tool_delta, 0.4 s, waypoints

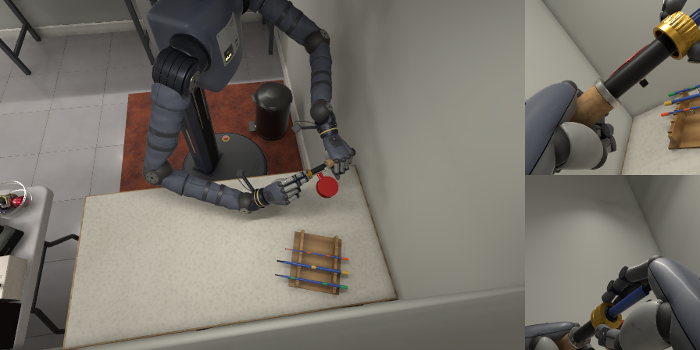R 137 787 389, 90 -15 41, 8 -87 -48, 25, tips 15 31 124, 24 69 125, 7 72 125, -10 42 56, -22 41 51. L 254 846 414, 16 82 -55, -31 57 76, 0, tips 14 -60 112, 21 -41 67, 4 -39 65, -10 -35 63, -20 -30 57. Base. Camera 1032, 1 90 44, 100 -2 0

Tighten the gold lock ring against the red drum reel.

R500501500499486563485t502516495i499493498m500495498r500500500l500500500 L499491502517496503500t502486491i500497497m500498493r499497496l502500497 B500500500
